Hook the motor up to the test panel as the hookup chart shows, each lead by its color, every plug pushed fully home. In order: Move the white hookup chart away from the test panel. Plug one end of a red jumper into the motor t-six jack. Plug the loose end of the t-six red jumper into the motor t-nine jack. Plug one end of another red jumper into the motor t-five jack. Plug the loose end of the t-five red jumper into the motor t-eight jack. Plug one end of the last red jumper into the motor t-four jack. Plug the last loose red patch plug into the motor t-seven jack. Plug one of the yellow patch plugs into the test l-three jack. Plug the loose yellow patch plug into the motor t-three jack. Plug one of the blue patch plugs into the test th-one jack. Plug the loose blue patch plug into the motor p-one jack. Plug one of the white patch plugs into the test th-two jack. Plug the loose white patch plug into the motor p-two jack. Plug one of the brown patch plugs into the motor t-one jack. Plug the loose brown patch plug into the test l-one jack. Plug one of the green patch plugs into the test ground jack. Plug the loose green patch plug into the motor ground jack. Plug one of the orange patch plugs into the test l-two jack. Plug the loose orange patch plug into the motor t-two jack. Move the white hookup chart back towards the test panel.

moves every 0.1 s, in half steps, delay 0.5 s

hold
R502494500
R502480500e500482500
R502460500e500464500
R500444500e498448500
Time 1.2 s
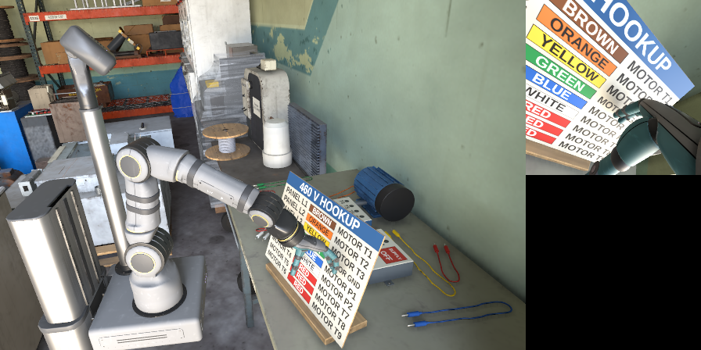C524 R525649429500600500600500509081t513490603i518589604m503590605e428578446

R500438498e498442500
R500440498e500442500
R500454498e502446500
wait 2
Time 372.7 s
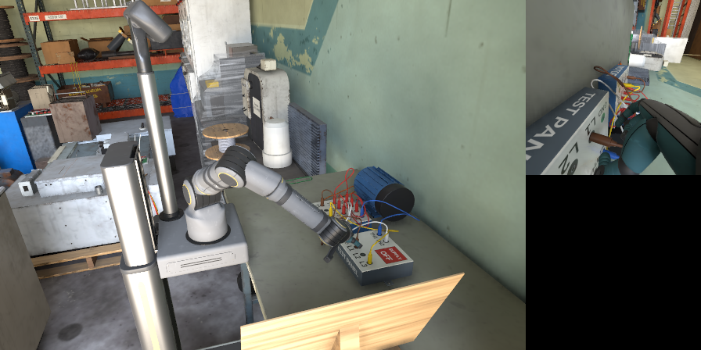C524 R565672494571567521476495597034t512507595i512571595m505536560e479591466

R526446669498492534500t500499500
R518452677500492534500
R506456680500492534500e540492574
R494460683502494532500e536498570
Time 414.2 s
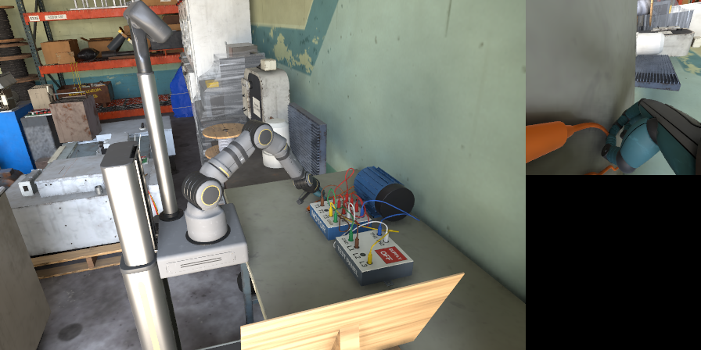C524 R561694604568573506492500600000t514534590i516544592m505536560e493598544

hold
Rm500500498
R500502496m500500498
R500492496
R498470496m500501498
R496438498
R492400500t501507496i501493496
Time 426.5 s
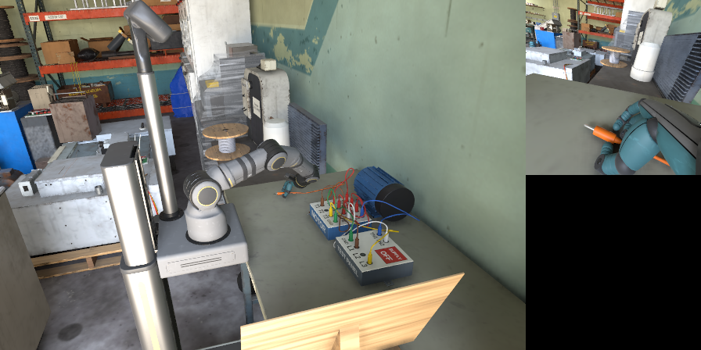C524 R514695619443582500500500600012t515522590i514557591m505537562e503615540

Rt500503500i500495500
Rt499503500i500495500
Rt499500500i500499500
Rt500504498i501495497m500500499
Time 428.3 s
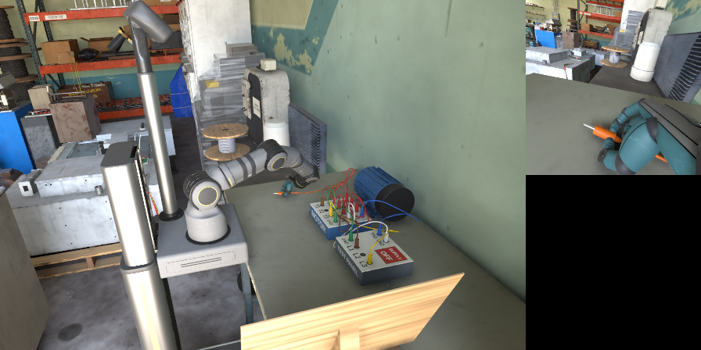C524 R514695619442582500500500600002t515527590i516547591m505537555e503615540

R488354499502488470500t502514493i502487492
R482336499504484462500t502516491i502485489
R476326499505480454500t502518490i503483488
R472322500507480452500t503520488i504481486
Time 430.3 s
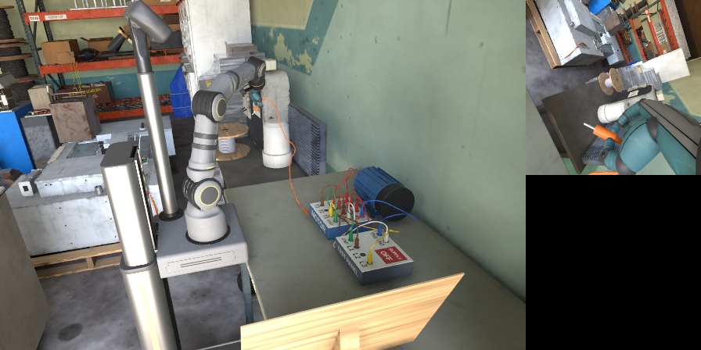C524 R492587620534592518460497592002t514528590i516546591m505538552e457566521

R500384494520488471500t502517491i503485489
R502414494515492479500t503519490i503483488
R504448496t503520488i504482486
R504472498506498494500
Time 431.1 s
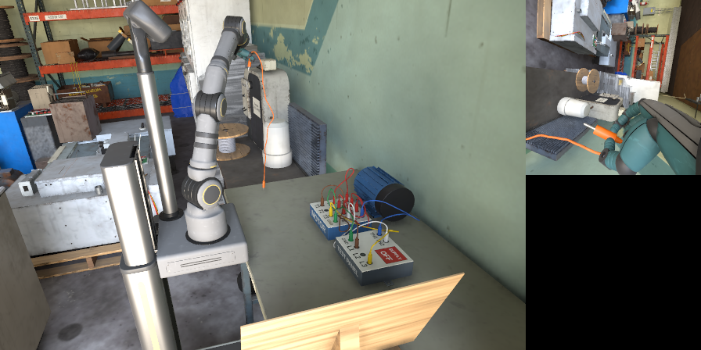C524 R489545620559568543445495583001t514528590i516546591m505538552e459568527

Rt502511495m500500501
hold
hold
hold
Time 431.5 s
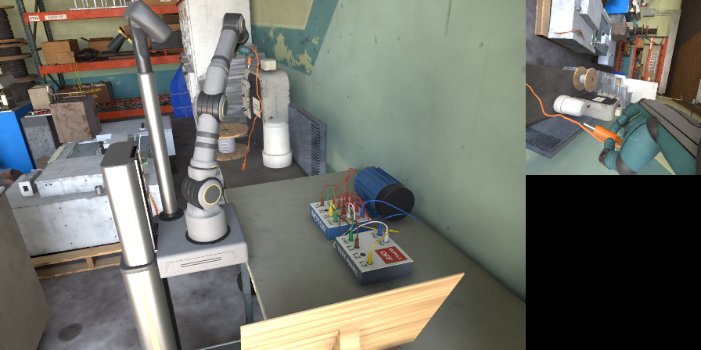C524 R489544620560567544445495583002t514528590i515546592m505538552e460568528

hold
hold
hold
hold
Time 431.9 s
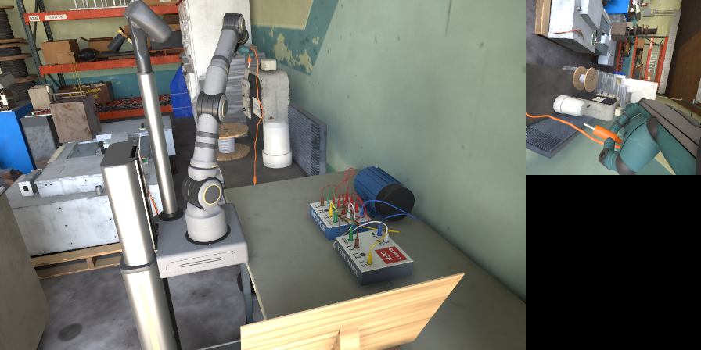C524 R489544620560567544445495583002t514528590i516546592m505538552e460568527

hold
hold
hold
hold
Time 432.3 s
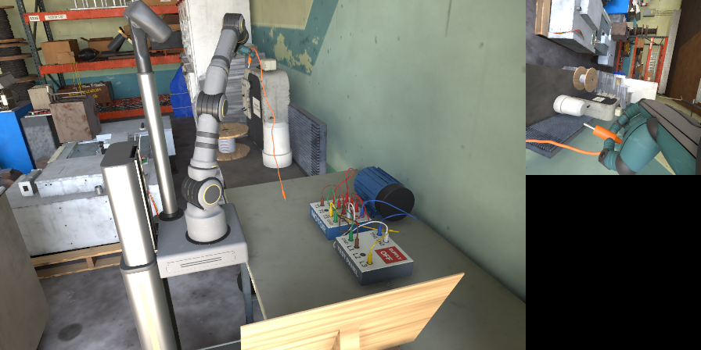C524 R489544620560567544445495583002t514528590i516546592m505538552e460568527

hold
hold
hold
hold
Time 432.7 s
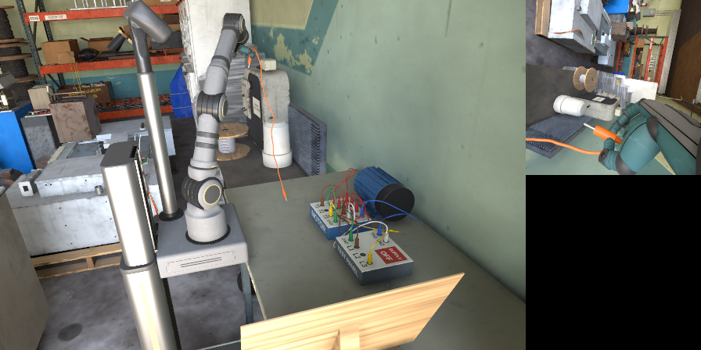C524 R489544620560567544445495583002t514528590i516546592m505538552e460568527

hold
hold
hold
hold
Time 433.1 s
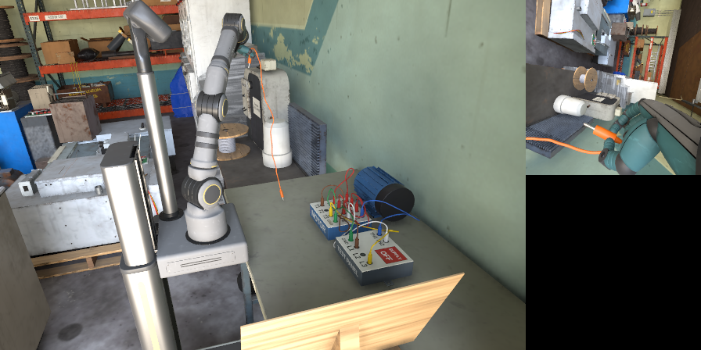C524 R489544620560567544445495583002t514528590i516546592m505538552e460568527

hold
hold
hold
hold
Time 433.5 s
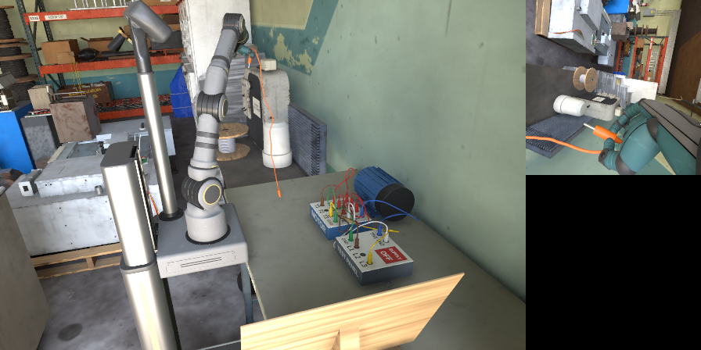C524 R489544620560567544445495583002t514528590i516546592m505538552e460568527

hold
hold
hold
hold
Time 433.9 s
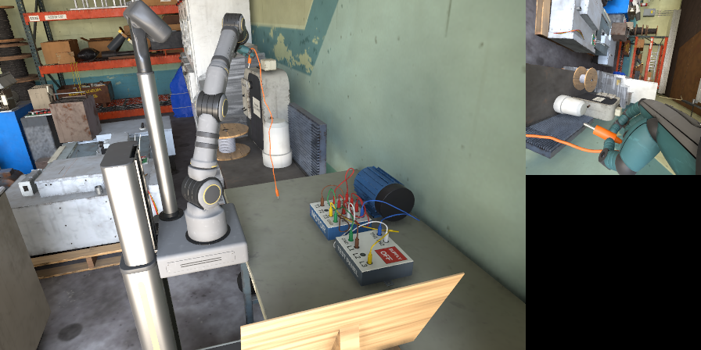C524 R489544620560567544445495583002t514528590i516546592m505538552e460568527

hold
hold
hold
hold
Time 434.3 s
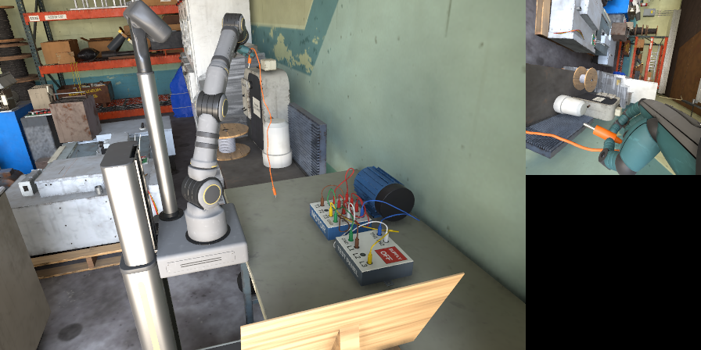C524 R489544620560567544445495583002t514528590i516546592m505538552e460568527

hold
hold
hold
hold
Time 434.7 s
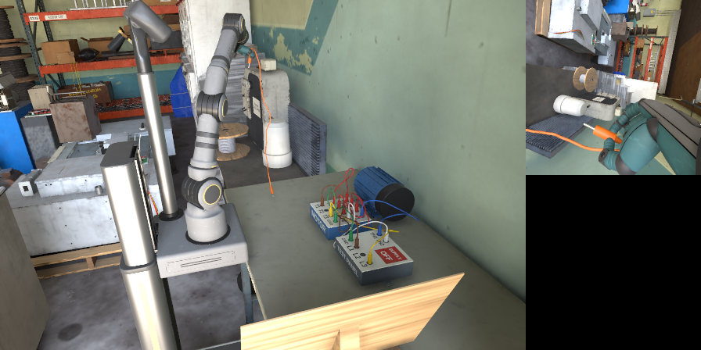C524 R489544620560567544445495583002t514528590i516546592m505538552e460568527

hold
hold
hold
hold
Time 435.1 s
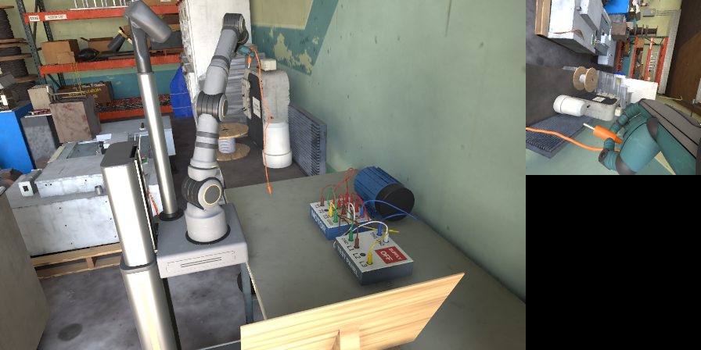C524 R489544620560567544445495583002t514528590i516546592m505538552e460568527

hold
hold
hold
hold
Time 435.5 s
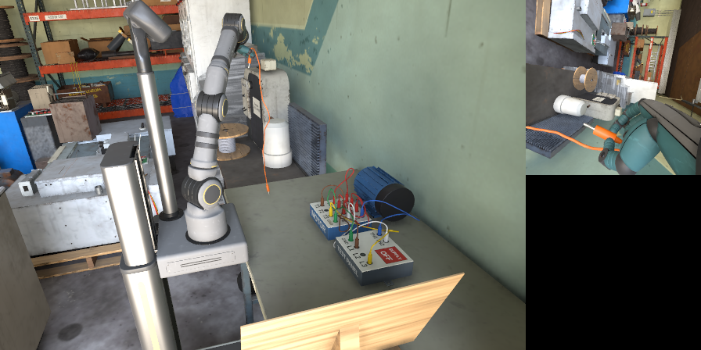C524 R489544620560567544445495583002t514528590i516546592m505538552e460568527

hold
hold
hold
hold
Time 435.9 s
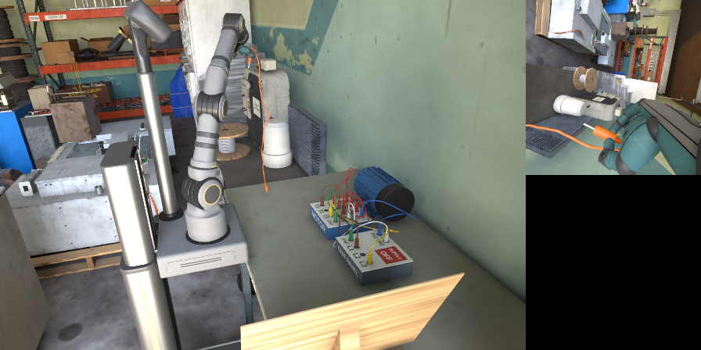C524 R489544620560567544445495583002t514528590i516546592m505538552e460568527

hold
hold
hold
hold
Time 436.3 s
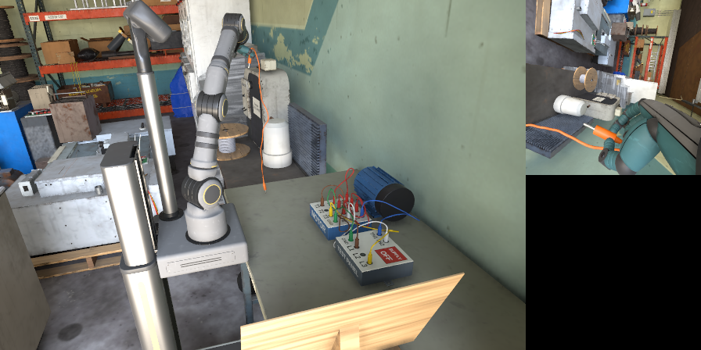C524 R489544620560567544445495583002t514528590i516546592m505538552e460568527

hold
hold
hold
hold
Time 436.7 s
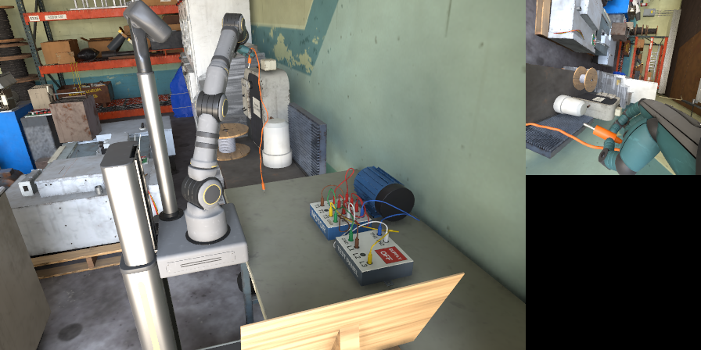C524 R489544620560567544445495583002t514528590i516546592m505538552e460568527

hold
hold
hold
hold
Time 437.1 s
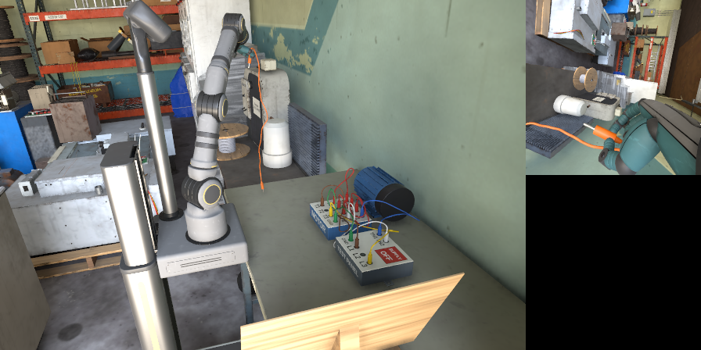C524 R489544620560567544445495583002t514528590i516546592m505538552e460568527

hold
hold
hold
hold
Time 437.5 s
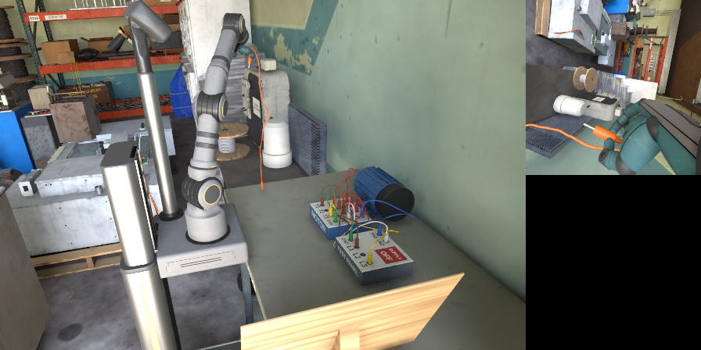C524 R489544620560567544445495583002t514528590i516546592m505538552e460568527

hold
R506504492500508500500t500511495i502489493
R509512483500518500500
R516522471500534500500
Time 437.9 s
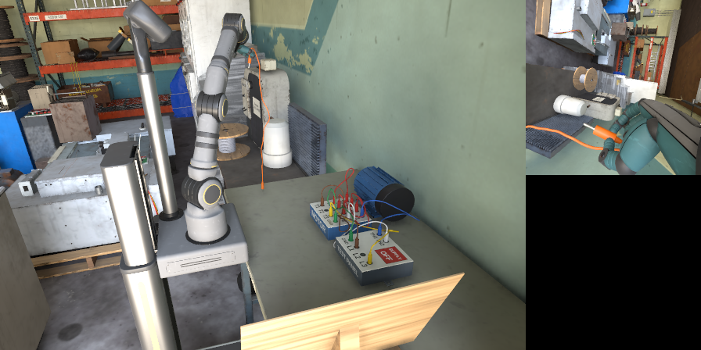C524 R489544620560567544445495583002t514528590i516546592m505538552e460568527

R522534457500550500500
R529546442500566500500
R534556432500578500500
R540562426500586500500t504513494i501488492
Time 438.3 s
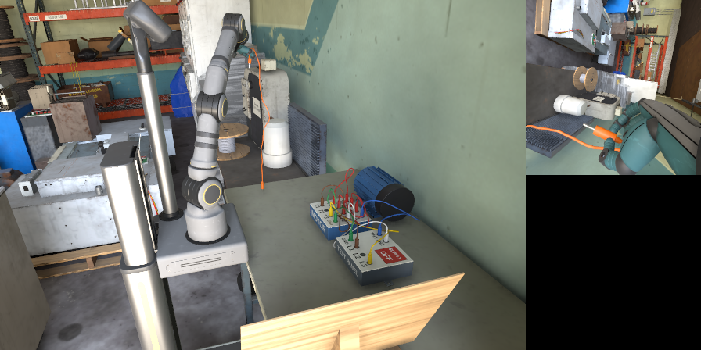C524 R490545620561567542447495585002t513528590i517546592m505538552e459567526

R544566421500588500500t505515492i502486490
R547570417500590500500t505517490i503484488
R551572413500590498500t504520489i503482487
R555578407500590498500t504522487i504481485
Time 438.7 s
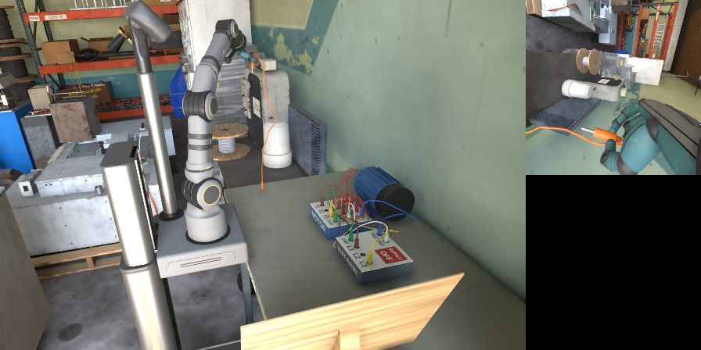C524 R493551612571567523474495596002t512528590i517546591m505538552e450564517

R559580401500590498500t504522486i505480484
R562586394500590498500t505522486
R566592388500588500500
R569598382500586500500
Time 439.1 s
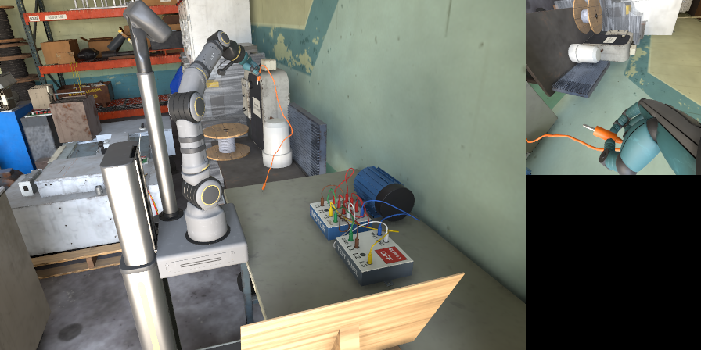C524 R500561599573567489519495598002t514528590i516546591m505538552e443564511

R571602376500580500500
R573604372498574500500
R575606370498566500500
R575608370500556500500
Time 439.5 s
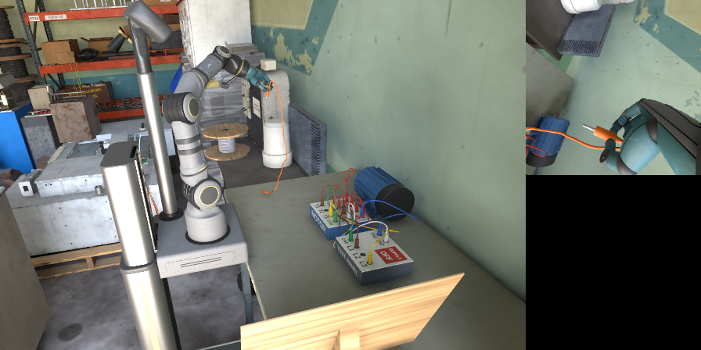C524 R508574583561567458561495579001t513528590i516546591m505538552e440564510

R575610370500548500500
R573612372500536500500
R573612374500528500500
R573614376500520500500
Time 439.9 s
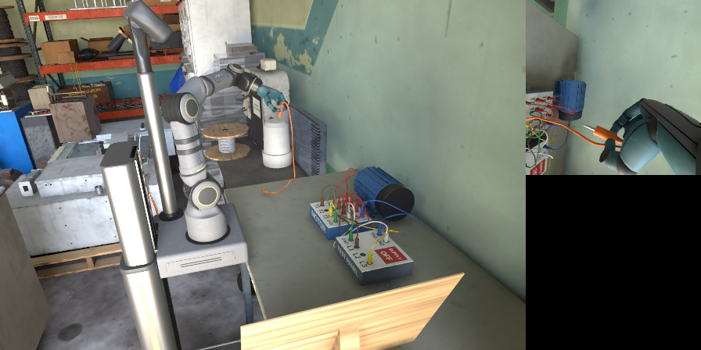C524 R518590564540567437587495550001t513528590i516546591m505538552e440564511

R573614376
R573614376500506502500
R573614376
R575612376
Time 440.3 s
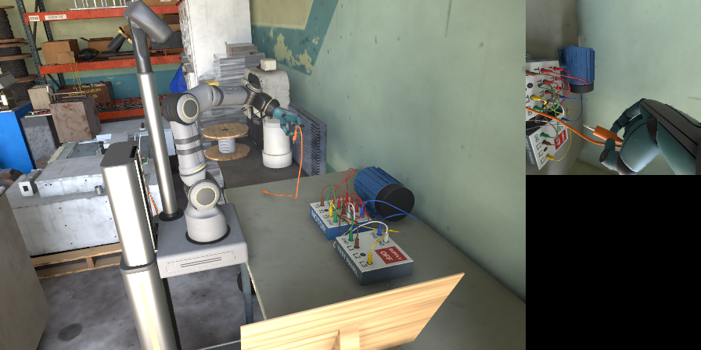C524 R529606545525567430595494529001t513528590i516546591m505538552e440564511

R579608375
R587600375
R593592375
R601586374
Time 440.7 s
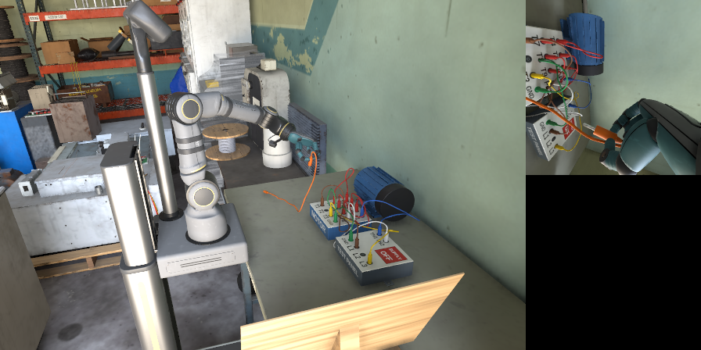C524 R540623526521567428597495524001t514528590i516546591m505538552e443564511

R603582374i505481485
R598580382
R586580393
R567580414
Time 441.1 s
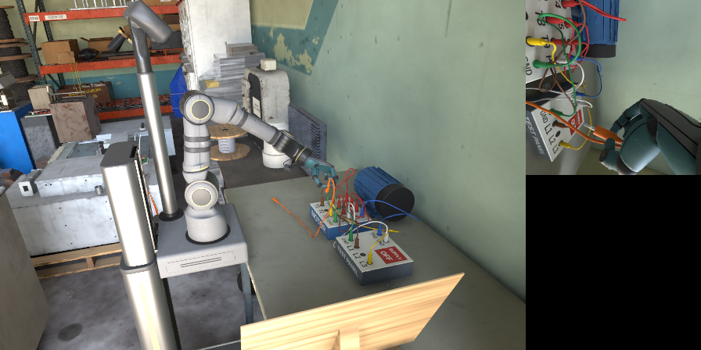C524 R552639508520567428597495523001t514528590i516546591m505538552e455564512

R548578435
R532574456
R519568475
R509556485t504521487i504482487
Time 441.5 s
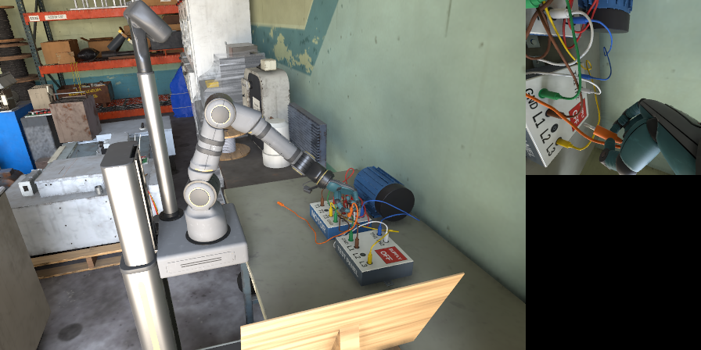C524 R566651490520567429597496523001t514528590i516546591m505538552e472569509

R504540494t504517490i503485490m500500499
R502524498500500498500t503513493i502489493
Rt503511495i502490495
hold
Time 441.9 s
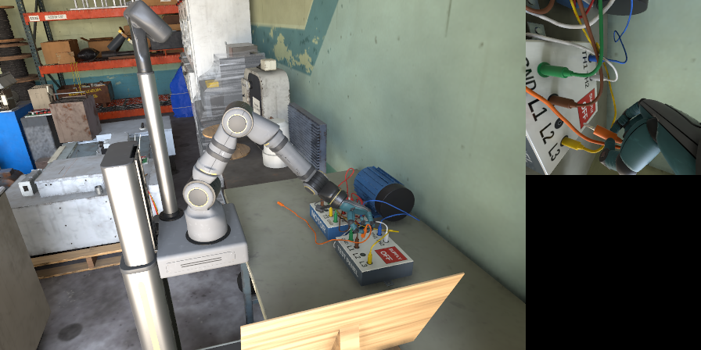C524 R572663481520567429597496524001t514528590i516546591m505538552e483574505

Rm500500501
hold
hold
hold
